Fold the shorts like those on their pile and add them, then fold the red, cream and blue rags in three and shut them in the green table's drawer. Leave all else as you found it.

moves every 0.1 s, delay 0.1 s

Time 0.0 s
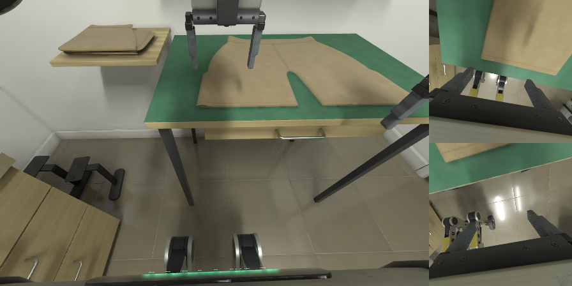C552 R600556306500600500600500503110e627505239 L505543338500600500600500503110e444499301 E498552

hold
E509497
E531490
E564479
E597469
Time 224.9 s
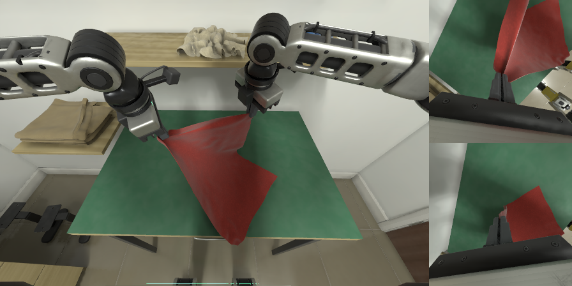C550 R528575343507596528554520418002e590529300 L468574322513595528536522409002e392523286 E500550

R508465489506512504500 L498464516508514504500
R506464491507511504500 L499464513509513504500
R504464493510507504500e508481493 L499463510511510504500
R503463495514504503500e507482493 L499463509514506503500
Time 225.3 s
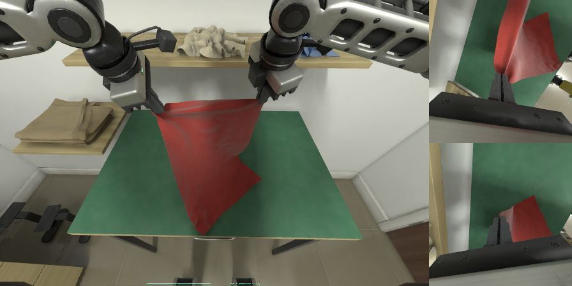C550 R531559338506593537538532413002e595523297 L467559329514592537516534407002e392516284 E500550

R502462496515503502500e507483493 L500462508516503503500
R502461496515502502500 L500461507516503503500
R502460497516502502500 L500461507516503503500
R502460497516502502500 L500460506516503502500
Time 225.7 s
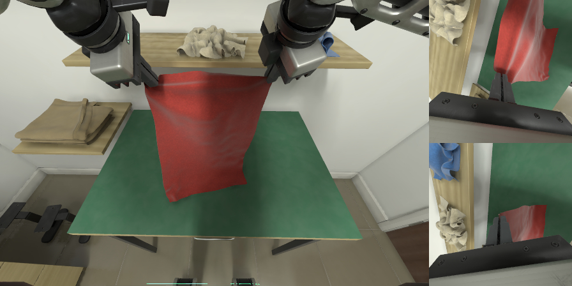C550 R532543336505582556533552421002e598516294 L467542332513582556508555417002e392510282 E500550

R501459497516503502500 L500459506516503502500
R501459497516503503500 L500459505516503503500e499486493
R501461498515502502500 L500461504515502503500e500486493
R501464499513502502500 L501464503514502502500e500489494
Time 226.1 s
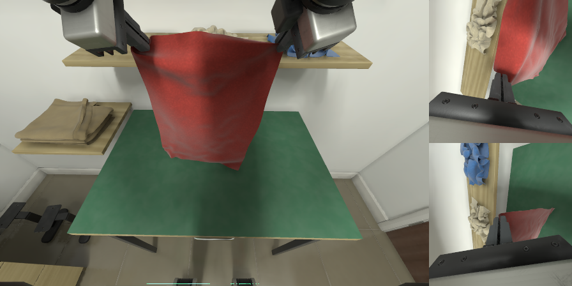C550 R532525335504567574528570435002e599510292 L468525334514568572503573432002e392505280 E500550

R500472499510501501500 L501472503511502502500
R500481499507501501500 L500481502507501501500
R501491500 L500491501
L500497500501500500500
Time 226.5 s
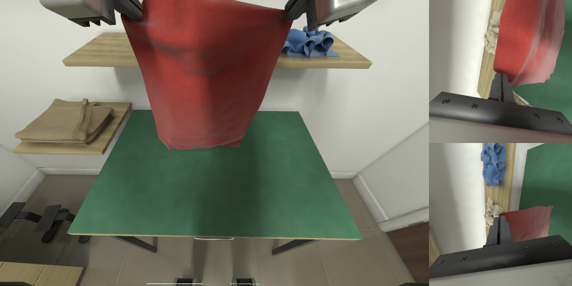C550 R533515335504557582526579444002e599505290 L468514335514557581500581442002e392502278 E500550

hold
L499500500
hold
hold
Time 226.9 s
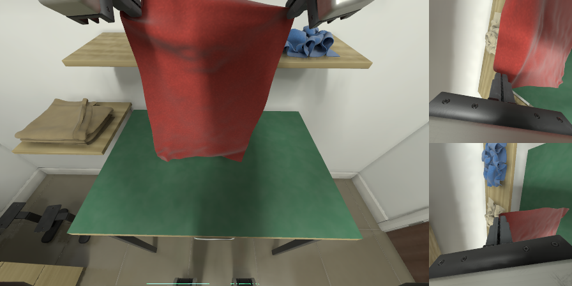C550 R533514335504557582526579444002e599505290 L468514335514557581500582442002e392502278 E500550

hold
hold
R500500500501500500500
hold
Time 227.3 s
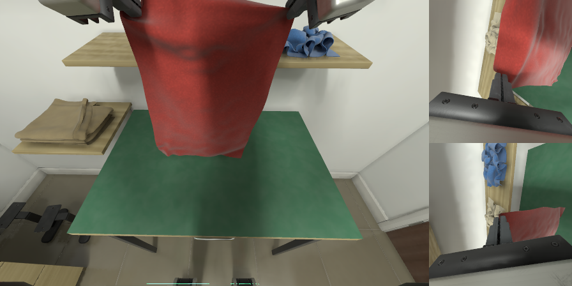C550 R533514335504557582526579444002e599505290 L468514335514557581500582442002e392502278 E500550

hold
hold
hold
hold
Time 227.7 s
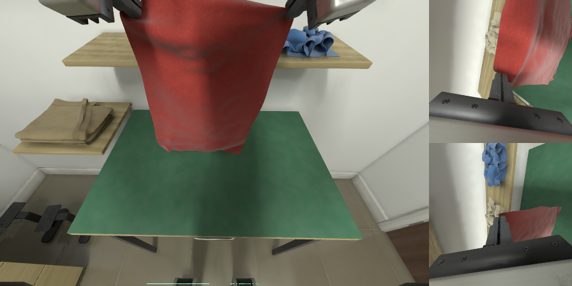C550 R533514335504556582526579445002e599505290 L468514335514557581500582442002e392502278 E500550

hold
hold
hold
hold
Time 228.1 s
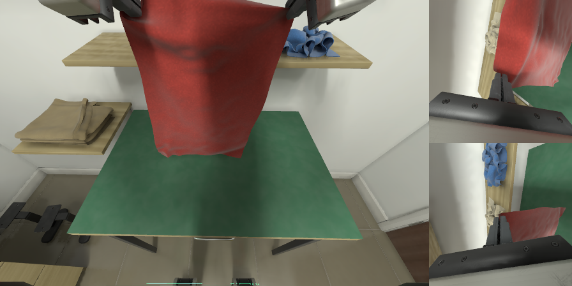C550 R533514335504557582526579444002e599505290 L468514335514557581500582442002e392502278 E500550

hold
hold
hold
hold
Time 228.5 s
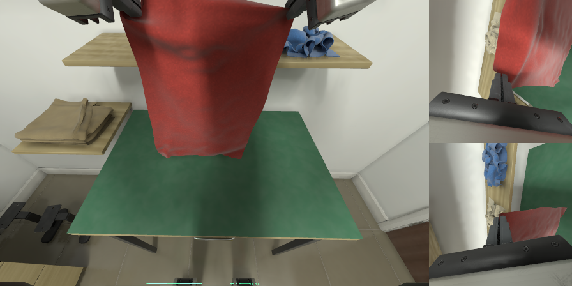C550 R533514335504557582526579444002e599505290 L468514335514557581500582442002e392502278 E500550

hold
hold
hold
hold
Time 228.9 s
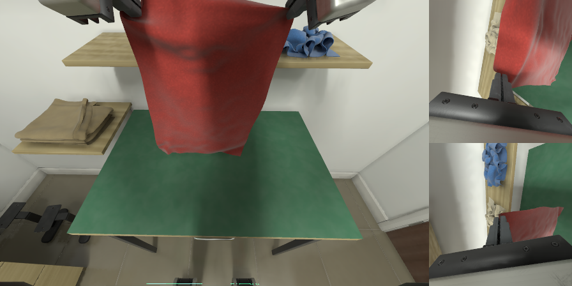C550 R533514335504557582526579444002e599505290 L468514335514557581500582442002e392502278 E500550

hold
hold
hold
hold
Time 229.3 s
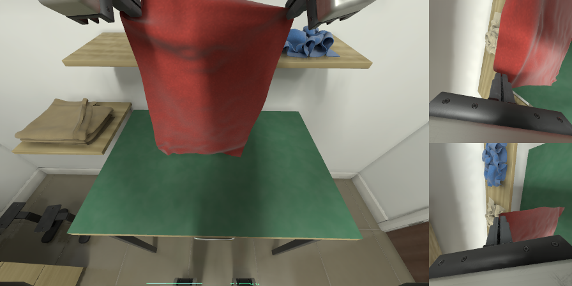C550 R533514335504557582526579444002e599505290 L468514335514557581500582442002e392502278 E500550

hold
hold
hold
hold
B494500500
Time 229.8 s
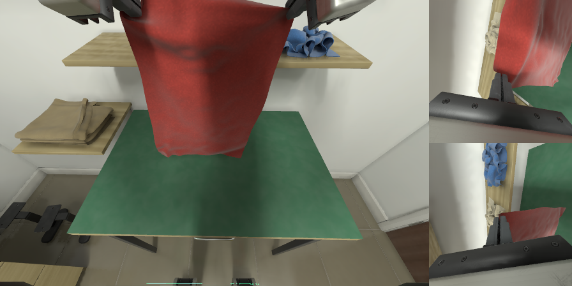C550 R533514335504557582526579444002e599505290 L468514335514557581500582442002e392502278 E500550

B483500500
B468500500
B455500500
B445500500
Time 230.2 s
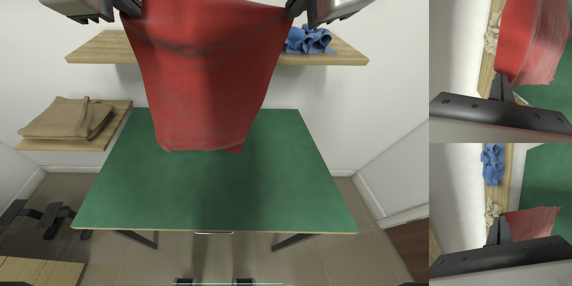C550 R533515335504557582526579444002e599505290 L468514335514557581500581442002e392502277 E500550

B440500500
B438500500
B440500500
B445500500
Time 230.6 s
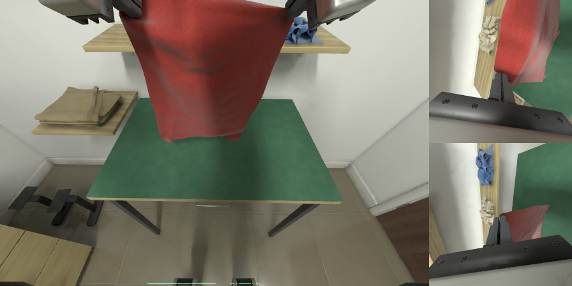C550 R533514335504556582526579445002e599505290 L468514335514557581500582442002e392502278 E500550

B454500501
B466500501
B481500500
hold
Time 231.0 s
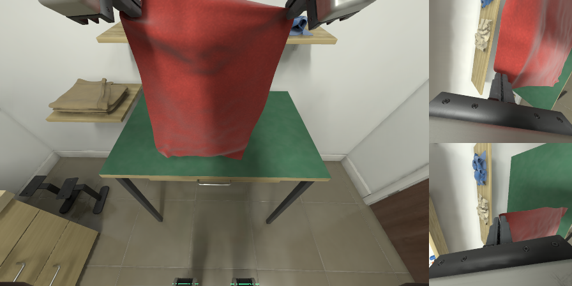C550 R533514335504556583526579445002e599505291 L468514335514557581500582443002e391502279 E500550

hold
hold
hold
hold
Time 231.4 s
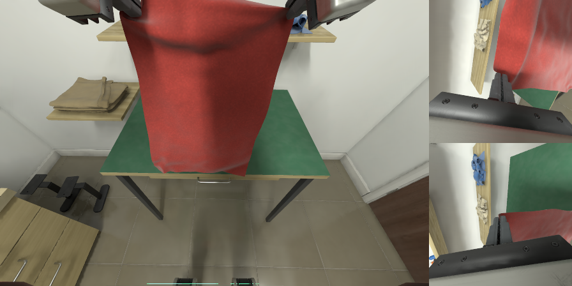C550 R533515335504557582526579444002e599505290 L468514335514557581500582442002e392502278 E500550

hold
hold
R500500500 L500500500
hold
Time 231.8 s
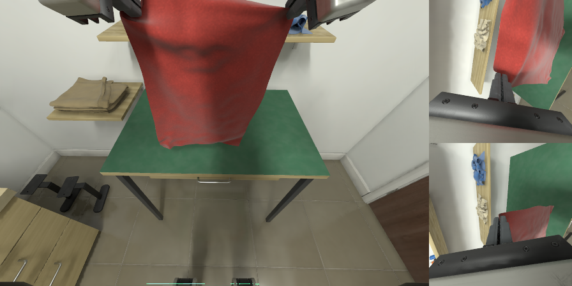C550 R533515335504557582526579444002e599505290 L468514335514557581500582442002e392502278 E500550

hold
hold
hold
R500500495 L499501495
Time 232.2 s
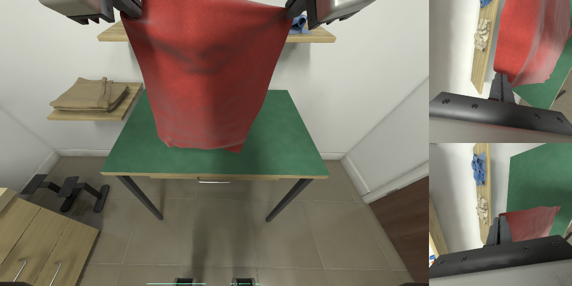C550 R533514335504557582526579444002e599505290 L468514335514557581500582442002e392502278 E500550

R500501488499500500500 L499502488499500500500
R500504480498500500500e502492495 L498504480
R501507475498500500500e503492494 L498507476498500501500
R501510476497500500500 L498511476497500501500
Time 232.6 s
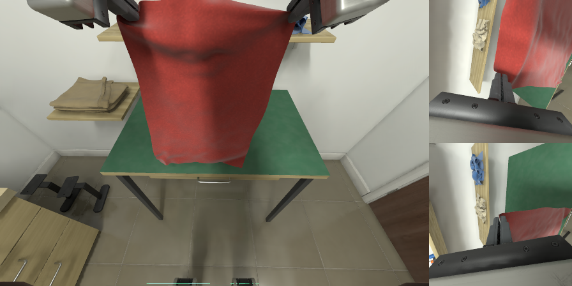C550 R532515330504558582526578443002e599504289 L468515331515558580500581442002e390502277 E500550

R500514480497500500500 L498514480497500500500
R500519486496500500500 L498519486497500500500
R500523492496501500500 L499524492496499500500
R501528496495501500500 L499529496495499501500
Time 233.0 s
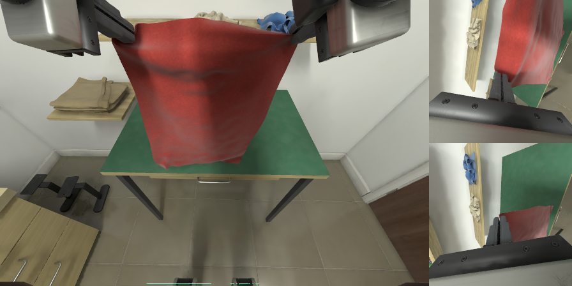C550 R532521322503561579526576441002e600504289 L467521322515561578499579439002e388503275 E500550

R501530498495500500500 L499530499495500501500
R500524501 L499524501
R500516505 L500516505498500500500
R501510513 L499510514
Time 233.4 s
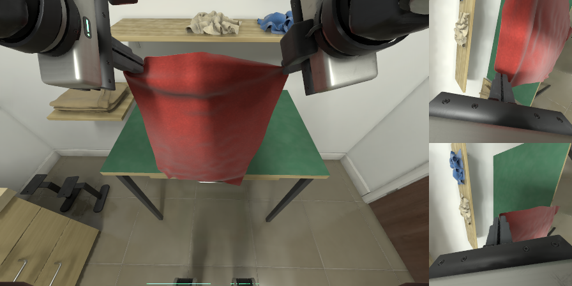C550 R532532321503565576525573436002e600509291 L467532321515565574499575434002e388507276 E500550

R501507522e503506499 L500507523501499500500e502504505
R501505530e503506499 L500505530e503504506
R501503534501500500500e502507501 L500504534502500501500e504505507
R501504535502500500500e500508502 L499504535
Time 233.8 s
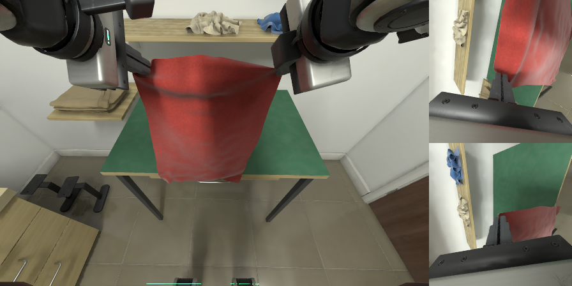C550 R532535329504565576525573436002e601511291 L467535329515565575500576434002e388509278 E500550

R501504535 L499504534
R501504532503500499500 L500505532502499500500
R501505530503500500500 L500505531503499500500
R501505530503500500500 L499505530504500500500
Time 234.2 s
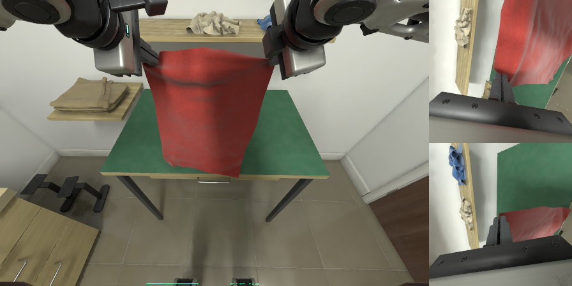C550 R533537343504564577525574438002e601515292 L467537343515564576500577436002e391511282 E500550

R501505530503500500500 L499505530
R501505530503500500500e496503503 L499505530503500501500
R501505530503500499500 L500505530503500501500
R501505528504500499500 L500506528503499500500
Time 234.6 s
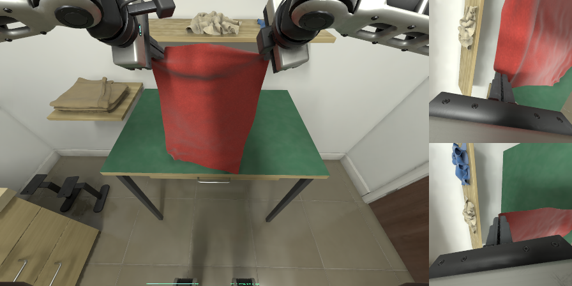C550 R533539355504561579525576441002e600517294 L468539355515561578499579439002e393514285 E500550

R501507526503500500500 L499507527503499500500
R501509524502500500500 L499509524503500500500e506503506
R501510522502500500500 L499511522
R501513520 L499513520
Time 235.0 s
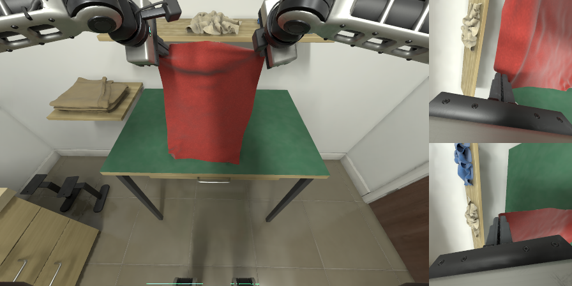C550 R533542366504558582525578443002e597520295 L468542366515558580500581442002e396516288 E500550

R501517519 L499517519
R501521518 L499520518
R501523516e496507503 L499523517
R501525516 L499525516
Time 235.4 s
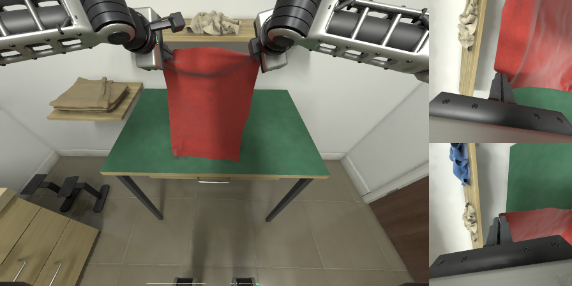C550 R533548374504557582525579444002e595524297 L468548374515557581500582442002e399519291 E500550

R501525516 L499527515
R501527515 L499528515
R501528515 L499528515
R501528515 L499527515
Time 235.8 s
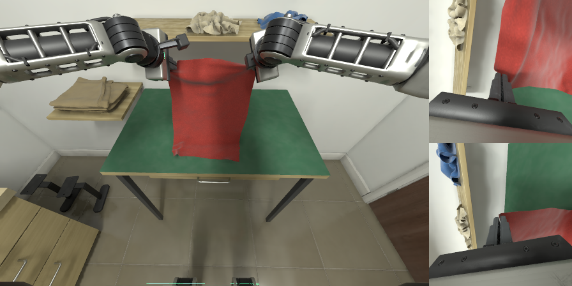C550 R533558380504557582525579444002e593528299 L468559380515557581500582442002e401524294 E500550

R501526515 L499527515
R501525516e491511504 L499526516
R501524516e492509503 L499525516
R501524517e490508504 L499523517
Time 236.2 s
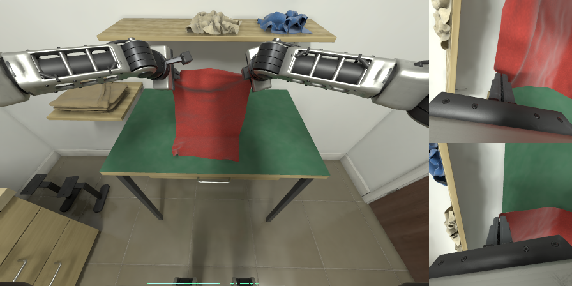C550 R533570386504557582525579444002e590534300 L468570387515557581500582442002e405530296 E500550

R501524516e489511504 L499524517
R501523517e489512503 L499523517
R501523517e488512503 L499523516
R501523516e486512504 L500523516
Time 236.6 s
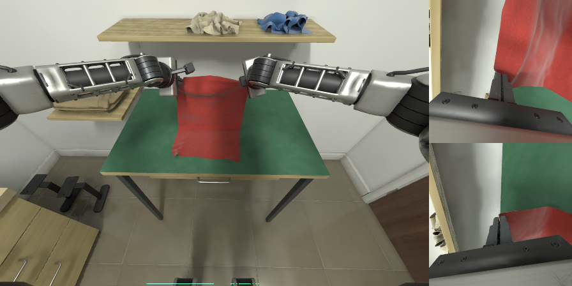C550 R533579393504557582525579444002e585538302 L468579394515557581500582442002e409535299 E500550

R502523516e487510503 L499524517
R501523517 L499524517
R501523517 L499523516
R501522515 L499521515
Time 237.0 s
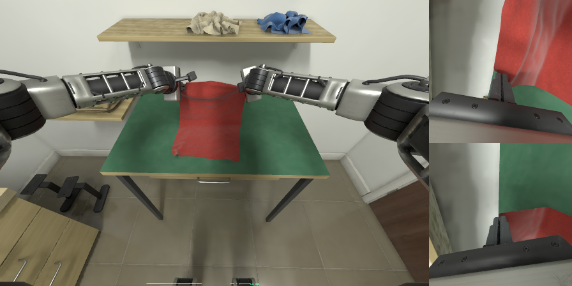C550 R533589400504557582525579444002e579542303 L468589400515557581500582442002e416540301 E500550

R501519514 L499519514
R501515511 L499515511
R501510507 L499510507
R502506503 L500505503
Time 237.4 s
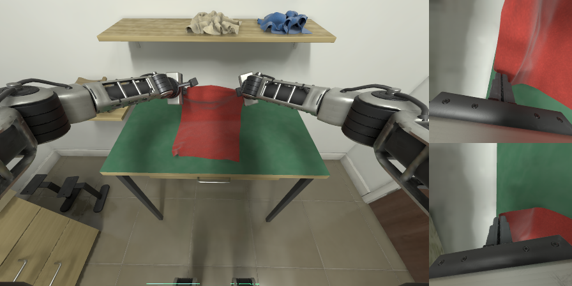C550 R533596405504557582525579444002e572547304 L468596406515557581500582442002e423544303 E500550

hold
hold
L499500501
hold
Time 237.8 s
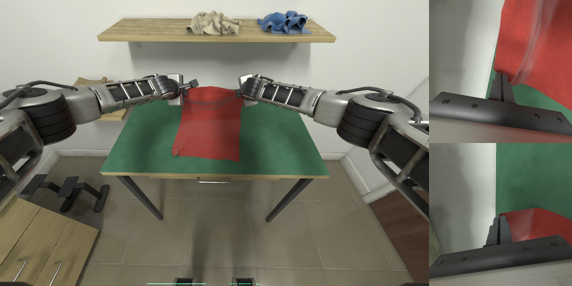C550 R533598406504557582525579444002e571547304 L468598407515557581500582442002e424545303 E500550

hold
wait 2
R499502502 L498502503501500501500
R497504505502501501500 L496504506502500501500
R495508507503501502500 L494508511503500502500
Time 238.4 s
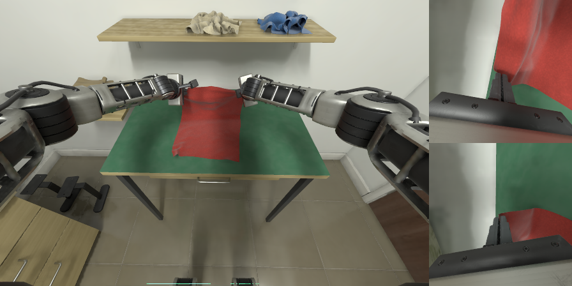C550 R533598407504556582525579445002e571548304 L468598408515556581499582443002e425545304 E500550

R494511508504501502500 L493511514504500503500
R494514507505502502500 L493515513505501503500
R493515505505502502500 L492517510505501503500
R493518501502502503500 L493519505502501503500
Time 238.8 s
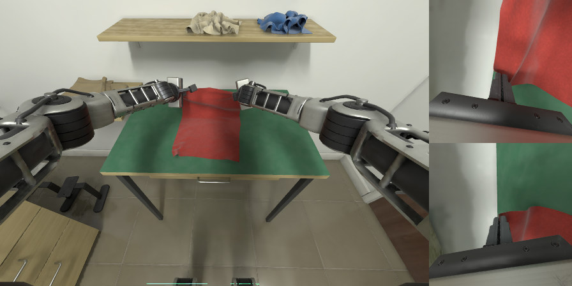C550 R530603410504551586522583449002e564552304 L465603413514552584496585448002e431549304 E500550

R495520498498502503500 L494520500499501502500
R497522494496502503500 L495521497496501502500
R496522492495502503500 L495522496495501502500
R497522490494503503500 L496520495494500502500
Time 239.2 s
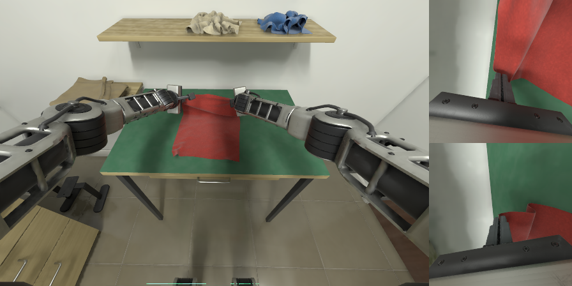C550 R528611409504554584517583446002e558556303 L463612413515555583492584446002e437552304 E500550

R497520489493502503500 L496520493494500502500
R497519486492502503500 L496519490493500501500
R497518485492502502500 L496518488491500500500
R498516483492502502500 L496515487491500500500
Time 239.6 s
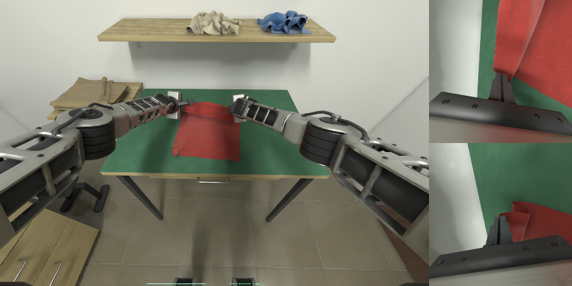C550 R527620404504562578511577438002e556559302 L462620409514562577491578438002e440555303 E500550

R498513483492502502500 L497513486492500501500e491495501
R499509486494501501500 L498510488494500501500
R499506491496500501500 L498506492496499500500
R500503495
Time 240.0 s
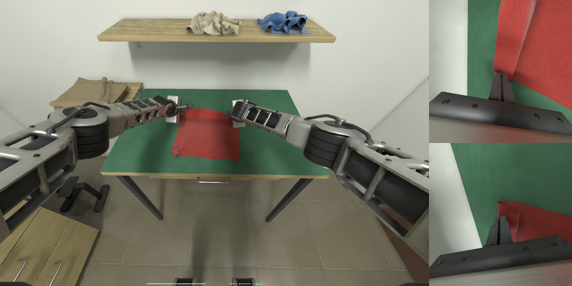C550 R526625397504570572509571430002e559560301 L461625404514570570490571431002e437554303 E500550

L498501499
hold
hold
hold
R501501497499501500500 L499501498499500501500
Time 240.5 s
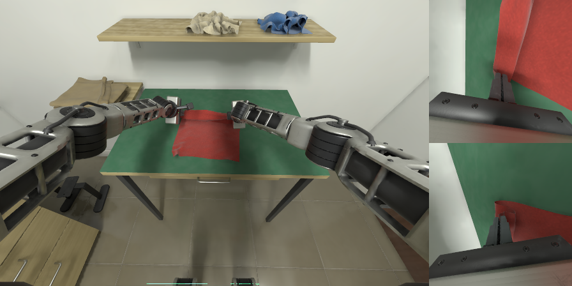C550 R526625397503570571508571430002e560561301 L461625403514570570491571430002e436554303 E500550

R501501494 L498501496
R500502490498501500500 L497502494498500500500
R500504486498501500500 L496503492497500500500
R500505484497501500500 L494504490497500500500
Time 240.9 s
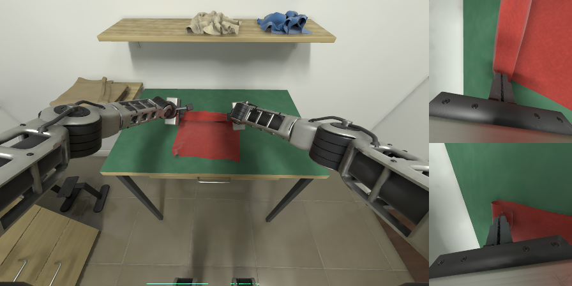C550 R525626394504572569507569428002e562561300 L460626401514572568491569428002e434553303 E500550

R500506484497501500500 L494505489497500501500
R501507485495502501500 L494506490496499501500
R501508485494502501500 L494507491494499501500
R502508487494502501500 L494508492493499501500
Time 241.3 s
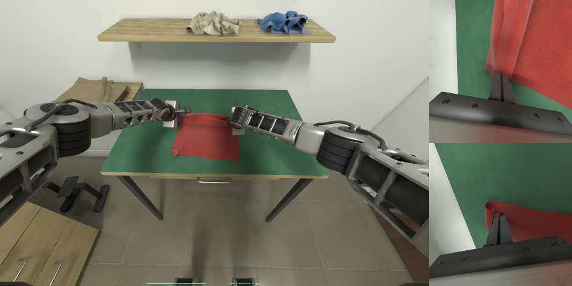C550 R525628387504576565505565424002e566563299 L459628397515576564490565425002e430552303 E500550

R502508489494502500500 L495508493494499501500
R503507492495502500500 L495507495496499501500
R503505495496501500500 L495505498497500501500
hold
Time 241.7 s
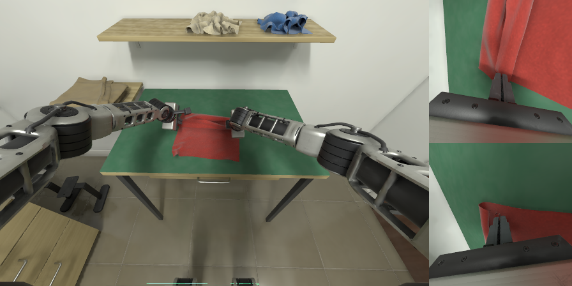C550 R524631383504580560503560420002e567564299 L459631394515580558490559420002e429553302 E500550

L496501500499499501500
R503500500500501499500
hold
hold
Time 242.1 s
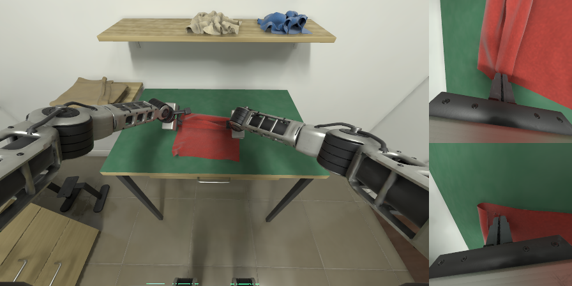C550 R524631383504581559502559419002e567564299 L459632394515581557490558419002e430553302 E500550

R504496501 L496495502501499501500
R505490503502500499500e506493503 L498489502502499501500
R506481507504500499500 L500481502504499502500
R506475509504501499500 L501475502505499502500e488476504
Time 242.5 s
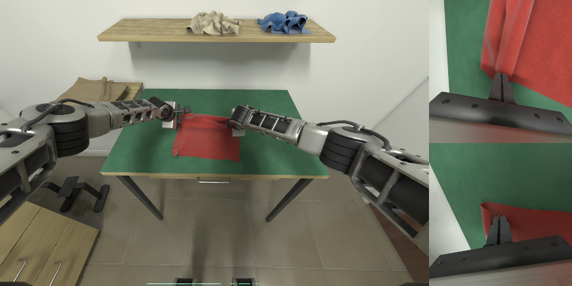C550 R525629383504580560503560420002e568563299 L459629394515580558490560420002e429552302 E500550

R507471510505501499500 L502471502505499501500
R506472509505500499500 L503472502505499501500
R505478507504500499500 L502478502504499501500
R504485505 L501485502503499500500
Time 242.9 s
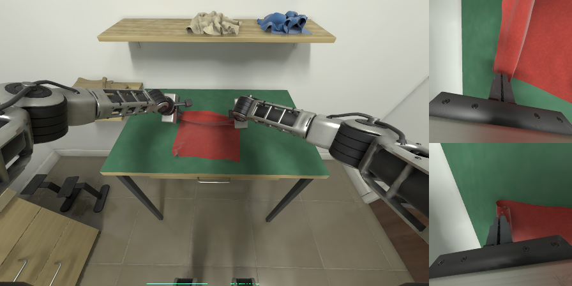C550 R527618387504575565503565424002e572559300 L461617395514576564490565425002e423543303 E500550

R502492503501500500500 L500492501502499500500
R502497502501500500500
hold
R501500500
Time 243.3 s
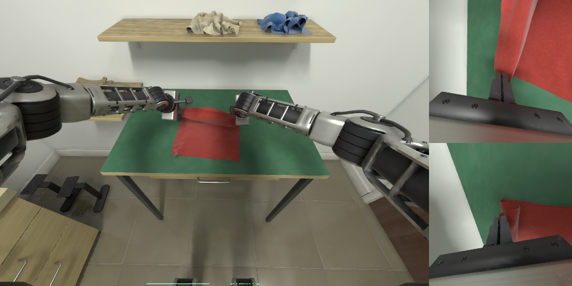C550 R527615388504574567503567425002e573557300 L462615395514574566491567426002e422541303 E500550

hold
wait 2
B506500500
B517500500
B531500500
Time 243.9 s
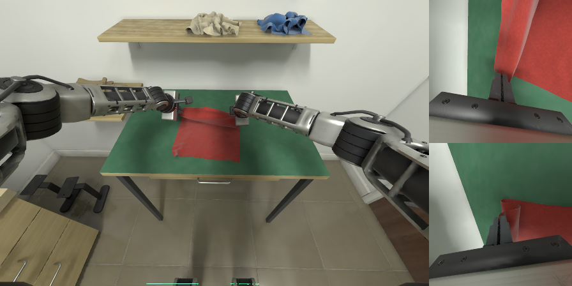C550 R527615388504574567503567426002e573558300 L462614395514574566491567426002e422541303 E500550

B544500500
B554500499
B560500499
B561500500
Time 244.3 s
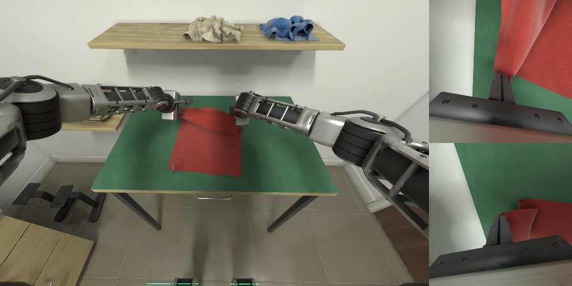C550 R527615388504574567503567426002e573557297 L462615395514574566491567426002e422541300 E500550

B557500500
B550500500
B540500499
B526500500
